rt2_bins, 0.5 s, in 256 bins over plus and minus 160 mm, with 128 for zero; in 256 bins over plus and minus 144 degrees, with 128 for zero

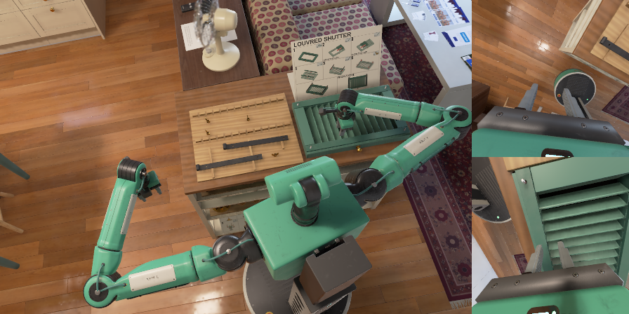R 398 -412 111, -1 -1 -100, 96 -29 -1, 31. L 424 420 269, 0 0 -100, -1 -100 0, 52. Base. Camera -218 244 1504, 45 -12 -88, -43 -90 -10

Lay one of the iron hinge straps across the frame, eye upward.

0 174 224 128 128 128 128 183 128 129 128 128 128 128 134 128 128 128
